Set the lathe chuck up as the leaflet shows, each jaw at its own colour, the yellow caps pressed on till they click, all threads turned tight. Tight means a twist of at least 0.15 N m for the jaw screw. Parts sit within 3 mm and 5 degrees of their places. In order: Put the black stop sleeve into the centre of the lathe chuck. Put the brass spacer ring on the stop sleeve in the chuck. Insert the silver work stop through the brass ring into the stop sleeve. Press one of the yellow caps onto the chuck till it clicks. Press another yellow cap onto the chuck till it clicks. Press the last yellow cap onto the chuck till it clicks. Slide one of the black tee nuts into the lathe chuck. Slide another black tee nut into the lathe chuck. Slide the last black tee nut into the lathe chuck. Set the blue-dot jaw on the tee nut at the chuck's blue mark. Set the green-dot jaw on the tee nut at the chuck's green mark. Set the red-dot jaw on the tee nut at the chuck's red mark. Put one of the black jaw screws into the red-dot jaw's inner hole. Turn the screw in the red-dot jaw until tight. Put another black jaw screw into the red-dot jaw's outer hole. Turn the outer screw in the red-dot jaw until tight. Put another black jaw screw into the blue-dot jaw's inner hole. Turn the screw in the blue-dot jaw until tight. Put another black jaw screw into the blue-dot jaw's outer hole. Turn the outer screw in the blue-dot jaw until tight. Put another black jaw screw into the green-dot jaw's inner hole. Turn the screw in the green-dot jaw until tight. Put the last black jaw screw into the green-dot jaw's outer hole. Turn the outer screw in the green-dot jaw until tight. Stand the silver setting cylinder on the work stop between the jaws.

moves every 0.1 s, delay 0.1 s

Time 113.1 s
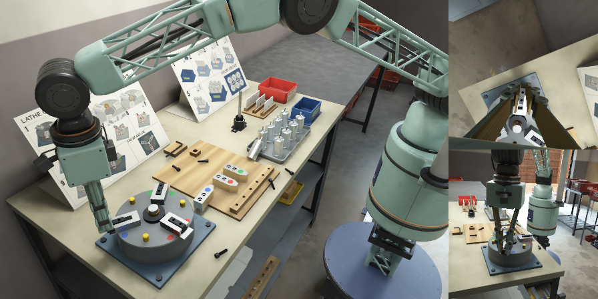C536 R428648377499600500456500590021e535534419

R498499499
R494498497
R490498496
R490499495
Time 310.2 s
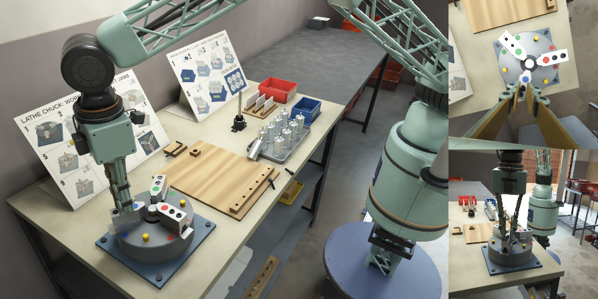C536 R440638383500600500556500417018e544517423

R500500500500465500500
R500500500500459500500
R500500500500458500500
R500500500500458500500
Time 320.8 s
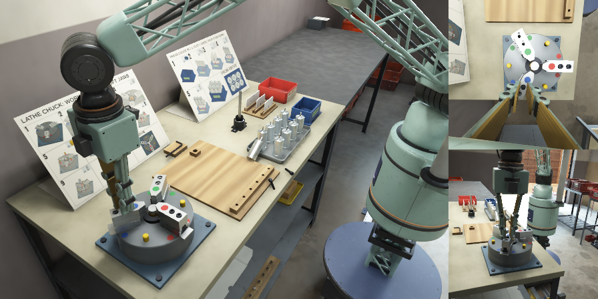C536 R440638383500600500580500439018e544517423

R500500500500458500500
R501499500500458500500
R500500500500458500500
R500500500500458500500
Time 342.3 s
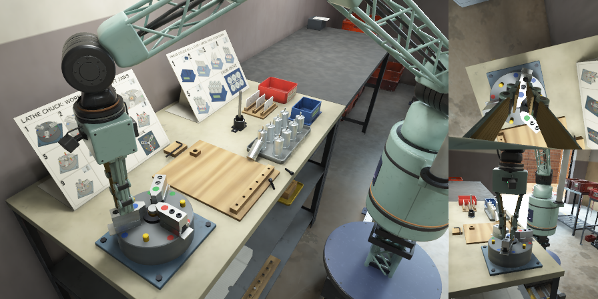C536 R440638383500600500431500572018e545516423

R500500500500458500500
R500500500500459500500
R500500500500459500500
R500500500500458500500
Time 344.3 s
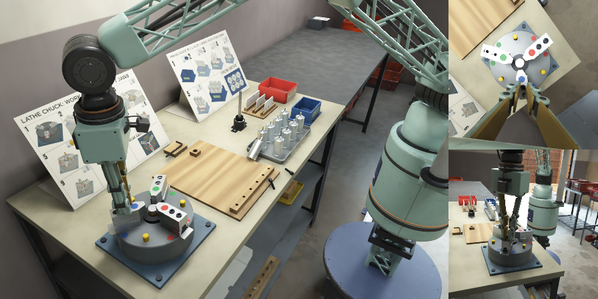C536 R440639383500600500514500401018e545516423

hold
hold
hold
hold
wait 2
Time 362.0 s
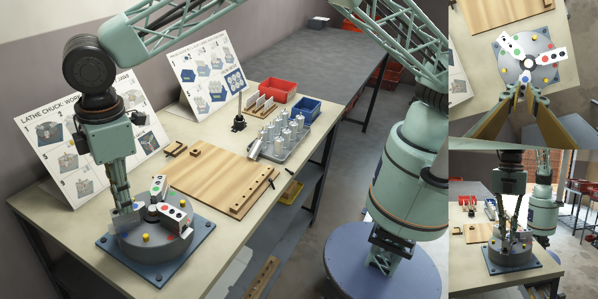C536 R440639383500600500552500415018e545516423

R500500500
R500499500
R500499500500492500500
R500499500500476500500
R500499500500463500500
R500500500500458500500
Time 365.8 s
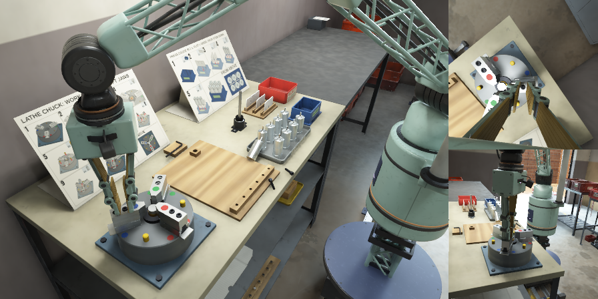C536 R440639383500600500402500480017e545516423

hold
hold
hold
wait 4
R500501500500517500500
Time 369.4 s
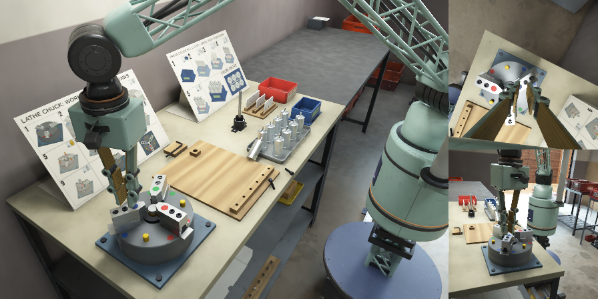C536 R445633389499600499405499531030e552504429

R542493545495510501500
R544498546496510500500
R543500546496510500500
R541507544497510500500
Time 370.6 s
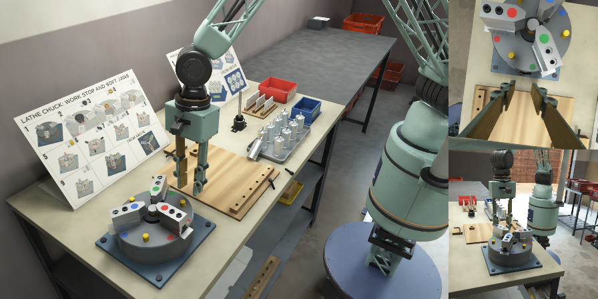C536 R475659419493599489417500556044e560490446

hold
hold
hold
R497507498499500501500
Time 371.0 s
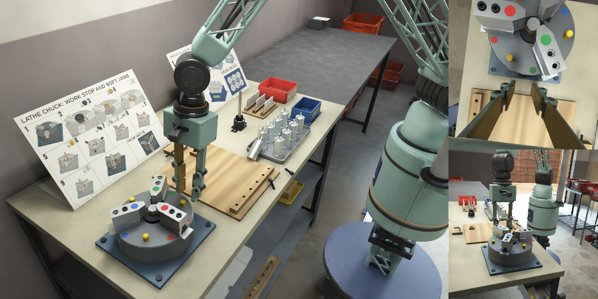C536 R474660419492599489417500556044e560491446

R495514495498500501500
R494517493498499501500
R495513493
R496510494
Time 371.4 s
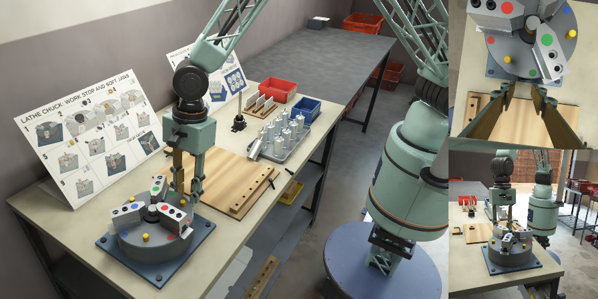C536 R472665417492599487417500556044e557494445

R497509496
hold
R500501499499500501488
R500500500
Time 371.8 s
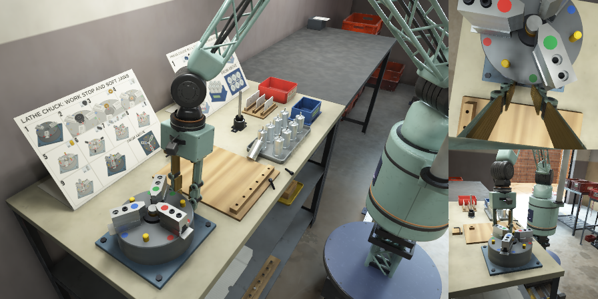C536 R471668415491599487417500555044e555496444

hold
hold
hold
hold
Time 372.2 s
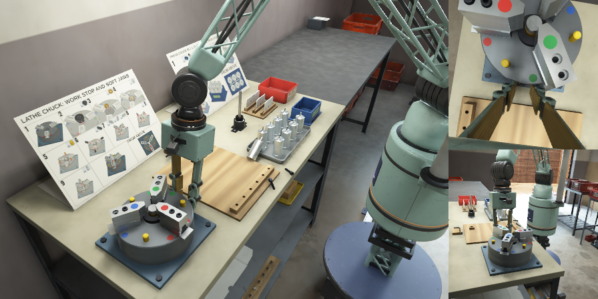C536 R471668415491599486417500555038e555496444

R500498501
R503492504500501500500
R506486510501503499500
R510486518502510498500
R512491526504519496500
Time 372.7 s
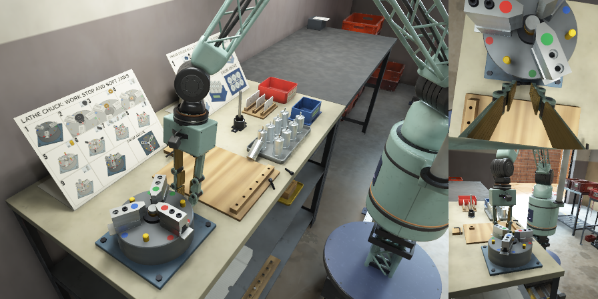C536 R474664419491599487420500560038e558492446

R514496531505526495500
R516499534506530494500
R516503533506529493500
R514507531505526493500
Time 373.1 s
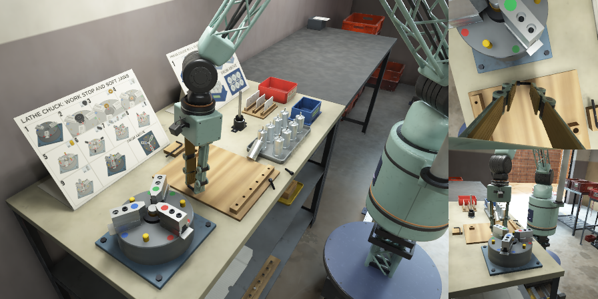C536 R480663433494600496450501587038e560489450

R511509525504521494500
R509510519503515496500
R506507510502508497500
R503503504501503499500
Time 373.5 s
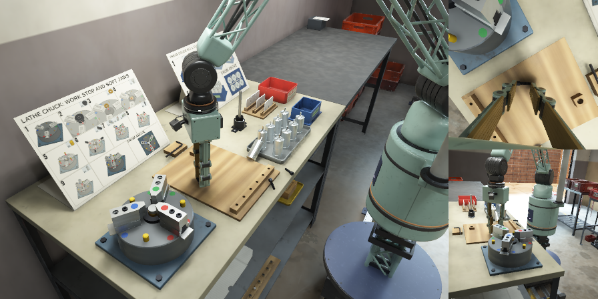C536 R483667441500600500471500596038e558491453

R500500500
hold
hold
hold
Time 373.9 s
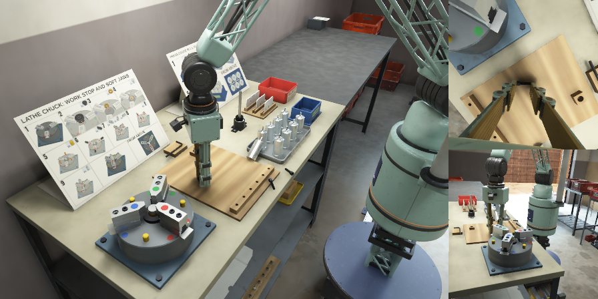C536 R483667441500600500472500596038e558491453

hold
R500501500
R500503500
R500504500
R500504500
R500503500
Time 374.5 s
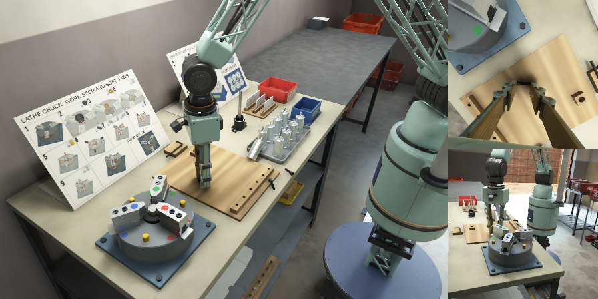C536 R483668441500600500472500596038e557492452

R500504500
hold
R500500500
hold
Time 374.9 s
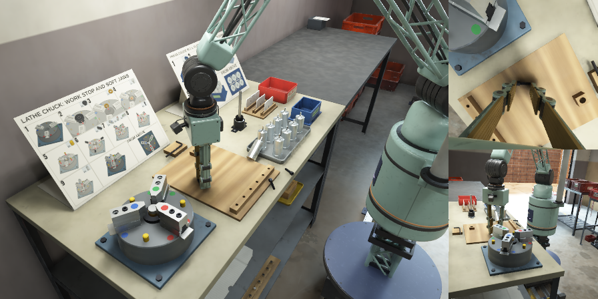C536 R483669441499600500472500596038e557492452

hold
hold
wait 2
R500500500500500500510
R500500500500500500507
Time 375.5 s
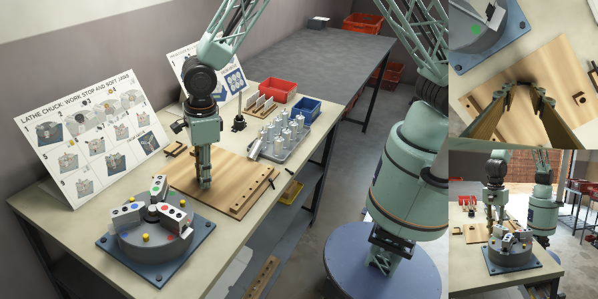C536 R483669441500600500472500596037e557492452

hold
hold
hold
hold
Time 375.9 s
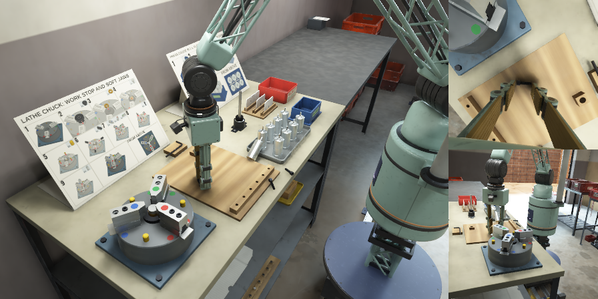C536 R483669441500600500472500596045e557492452

hold
hold
R500491499500505500500
R500483498500512500477
R500481496500523500500
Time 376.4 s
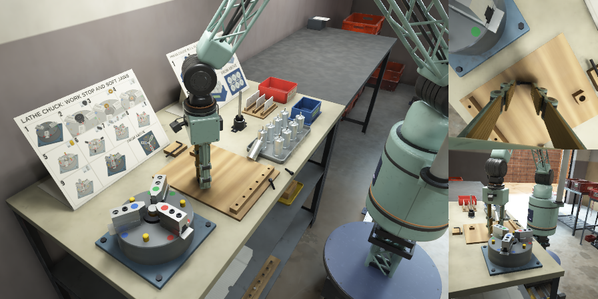C536 R483665440500600500479500598044e559490452

R500488495500532499500
R500491494500538499500
R500489495500539500500
R499489494500539500500
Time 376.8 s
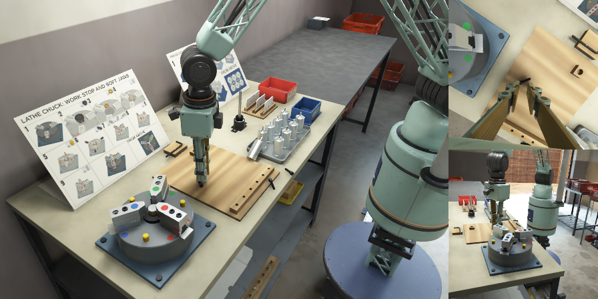C536 R483660438500600500530500595022e562488452

R499489494500539500500
R499490494500539500500
R500491494499539500500
R500495494499537500500
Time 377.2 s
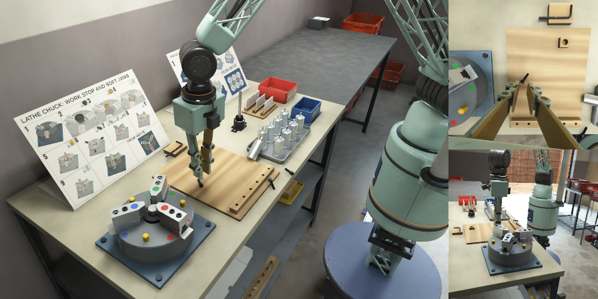C536 R483656436500600500577500564022e564486451

R500500495500534499500
R499508497500522499500
R499515499500509500500
R500512500
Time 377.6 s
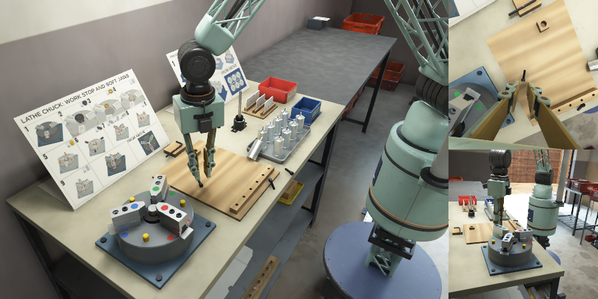C536 R483658434500600500594500535022e562488450

hold
hold
hold
hold
R500508500500501500500
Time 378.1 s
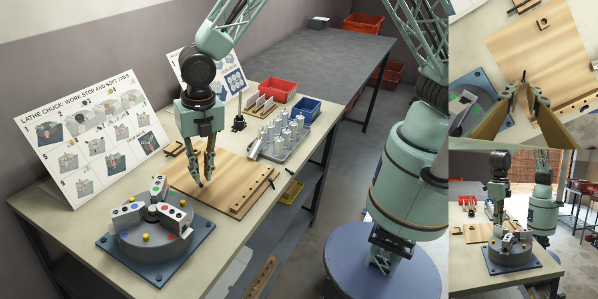C536 R483659434500600500594500535022e562488450

R499515500
R499519500500501500500
R499516500
R500514500
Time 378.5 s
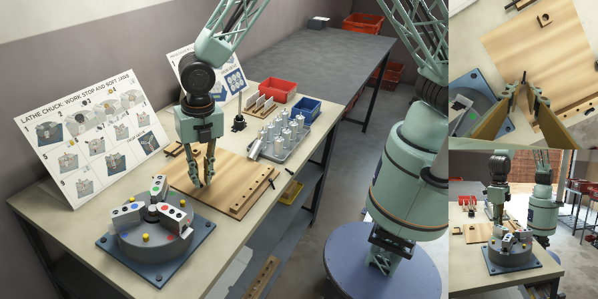C536 R483666434500600500594500534022e558492449

R500511500
R500506499
R500502499500500500478
R500500500
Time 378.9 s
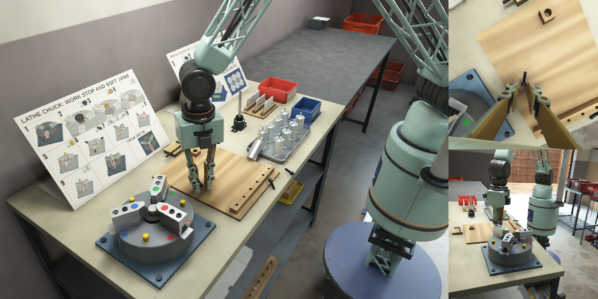C536 R483669434500600500594500534021e556493448

hold
hold
R500498500
R500489500
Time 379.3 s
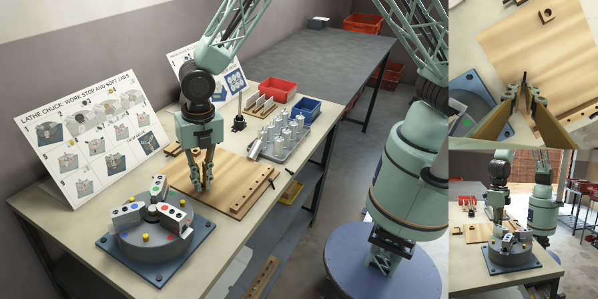C536 R483669434500600500594500534012e557493448

R499477499498501500500
R495463495492503498500
R491453490485504495500
R486447485477506492500
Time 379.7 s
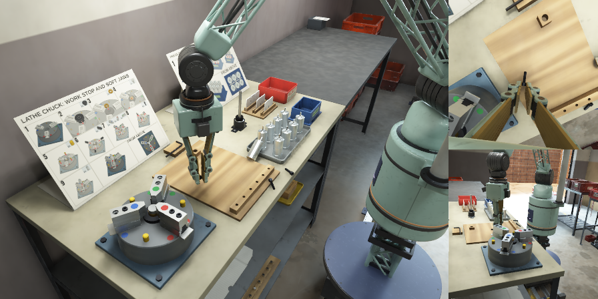C536 R481655432502600491595501530012e562487453

R482445481471507491500
R475449475466508491500
R470454468462509492500
R462466462460509493500
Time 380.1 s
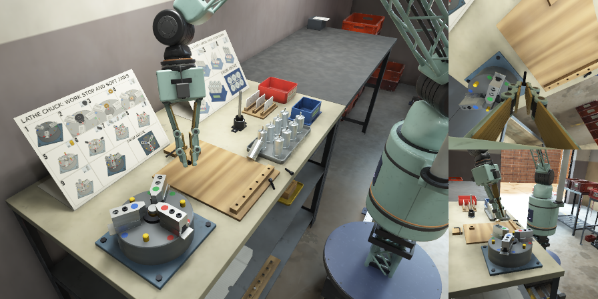C536 R474635424509591459598500521012e561487463

R457477457459509495500
R453489454461510496500
R453496454462510498500
R453499454463511500500
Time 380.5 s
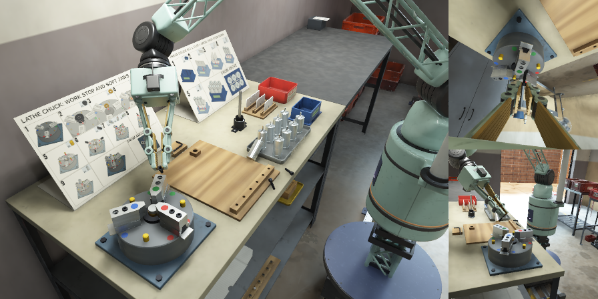C536 R454627404508555417600498509012e541509472

R454501455464511501500
R459503461468511501500
R467507469474509501500
R481512481483507501500
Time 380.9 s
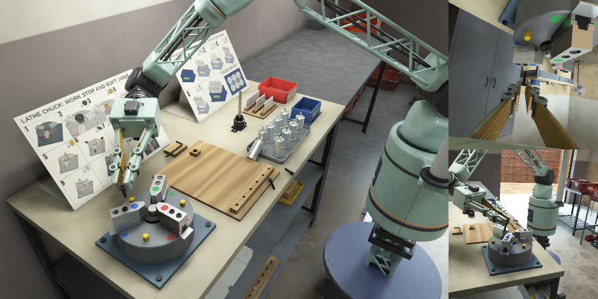C536 R437627387499518402600499499012e526533471

R492516492491505501500
R499512499
hold
hold
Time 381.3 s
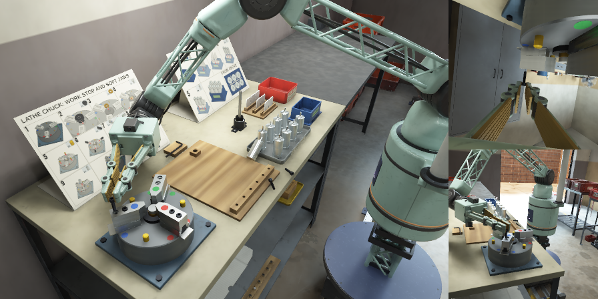C536 R435632385494510401600500494012e523539470

hold
hold
R500502499
R500503499
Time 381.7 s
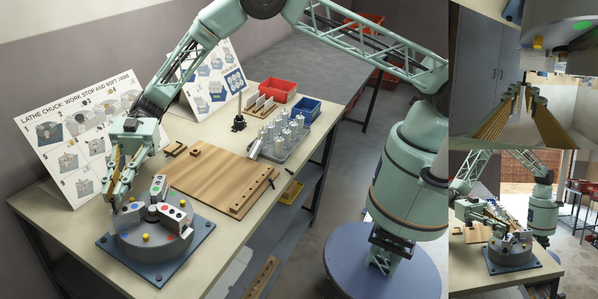C536 R435632385494510401600500494012e523539470

R500504499
R500505500
R500505500
R500505500
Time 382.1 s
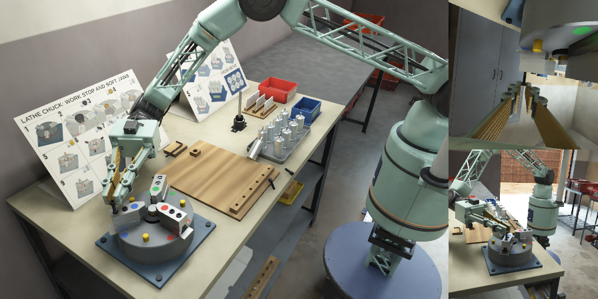C536 R435634385494510401600500494012e522541469

R500505500
R500506500
R500505500
R500504500
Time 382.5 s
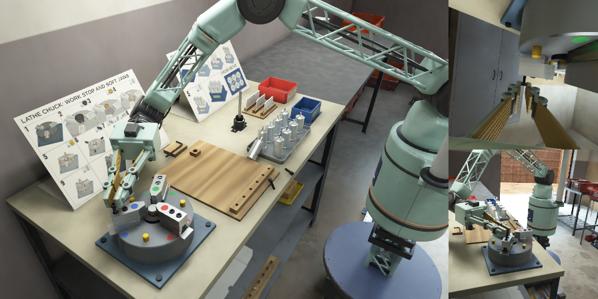C536 R435636385494510401600500494012e522542469

R500504500
R500505500
R500505500
R500505500
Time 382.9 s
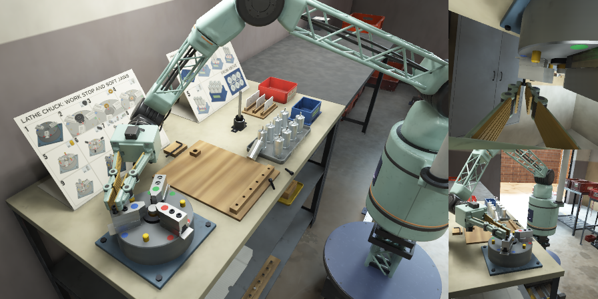C536 R435638385494510401600500494012e521544469

hold
hold
R500500500501500500500
hold
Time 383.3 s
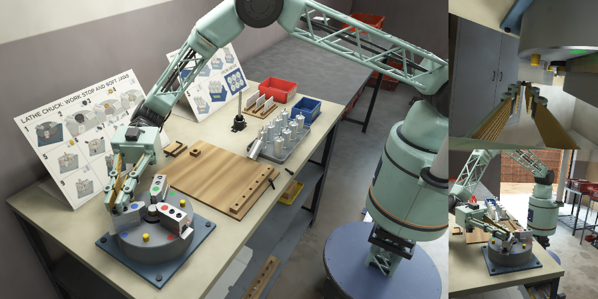C536 R435639385494510401600500494012e521544469

hold
R500500500500500500510
R500500500500500500508
hold
hold
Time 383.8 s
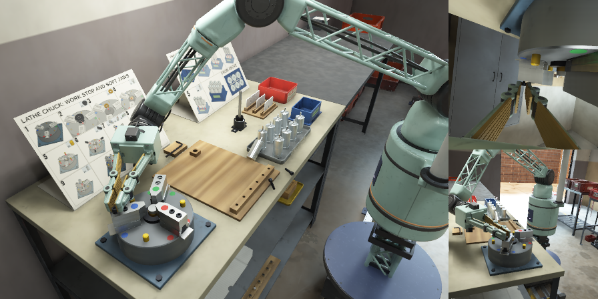C536 R435639385494511401600500494017e521544469

hold
hold
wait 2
R500493501505500500500
R501487500512499499497
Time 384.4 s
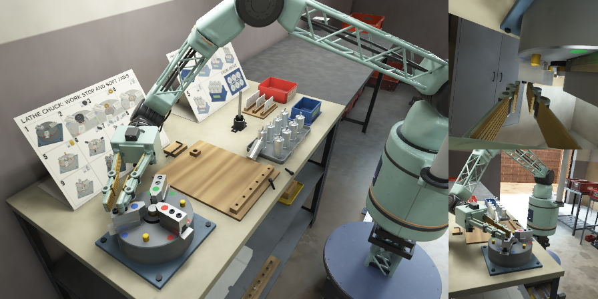C536 R435639385494512401600500494020e522542469

R502485499523498499500
R501493499532497498500
R500494499535494500500
R499496498534490501500
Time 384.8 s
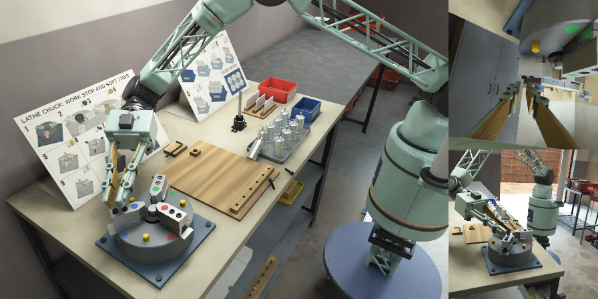C536 R436634385498542409600499498017e531524464

R499499497532484502500
R500500496530480504500
R499502496529478506500
R500502495529477508500
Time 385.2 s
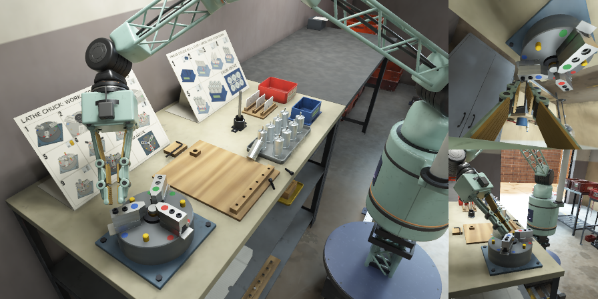C536 R435634384514576436598501522017e532525450

R500502495529476511500
R500502495528475513500
R499501496525473515500
R499501496522471515500
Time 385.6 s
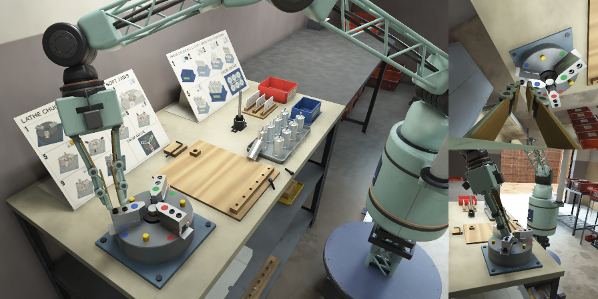C536 R435634382516595474584501554017e534528432

R500501496517469514500
R500501496512469512500
R500502498507474508500
R501503498504482505500
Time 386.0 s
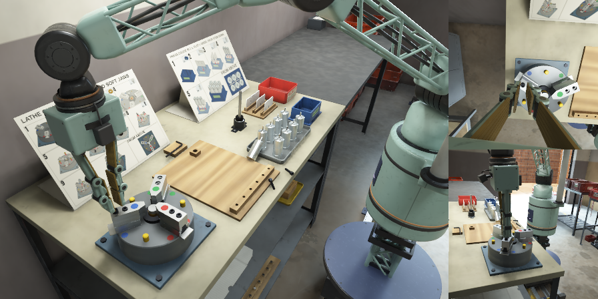C536 R435634381504600497553501585017e540523423

R500504499502491503500
hold
R500500499501500501500
hold
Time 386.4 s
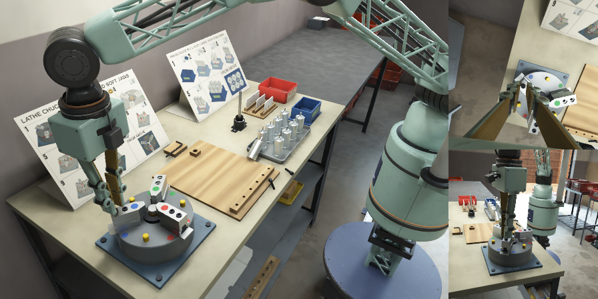C536 R435635381500600500543500590017e542521422

hold
hold
R500500500500500500483
R500501501
R500503501
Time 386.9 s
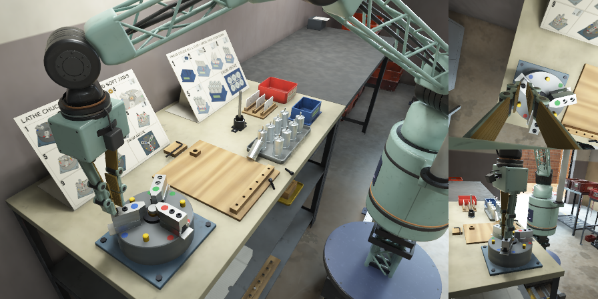C536 R435635381500600500543500590017e542521421

hold
R500502500
R500502500
R500503500
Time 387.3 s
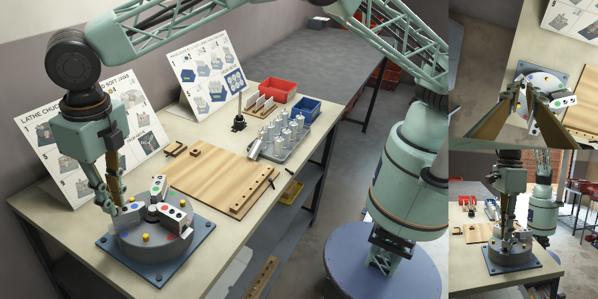C536 R435636381500600500543500590013e542521421

R500504500
R500504500
R500504500
R500503500
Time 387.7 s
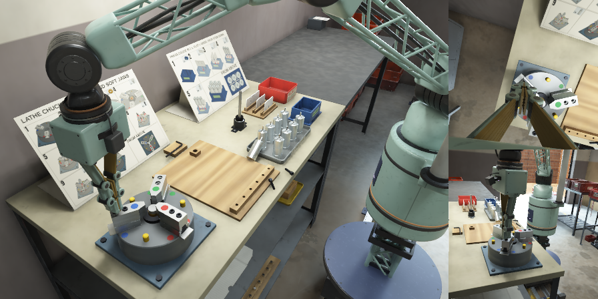C536 R435637381500600500543500590000e541522421

hold
R500500500
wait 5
R500502500
R500503500500503500500
R500504500500517500500
R500504500500532500500
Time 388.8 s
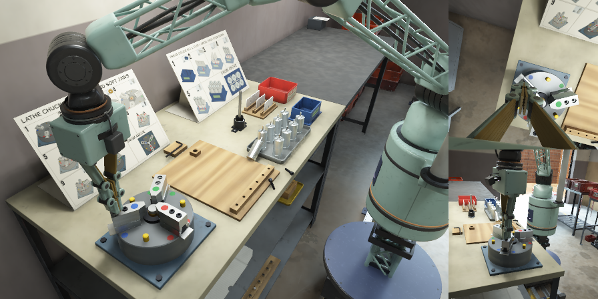C536 R435637381500600500551500586000e541522421

R500504500500540500500
R500504500500542500500
R500504500500542500500
R500504500500542500500
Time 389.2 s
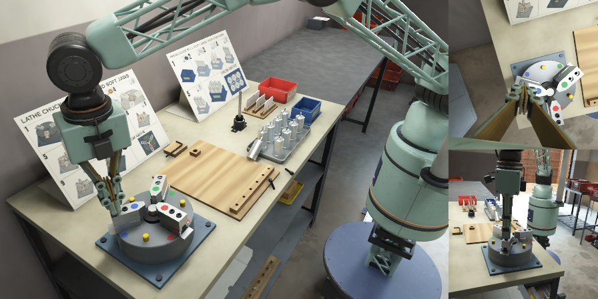C536 R435637381500600500591500542000e542522421

R500504500500542500500
R500504500500542500500
R500504500500542500500
R500504500500542500500
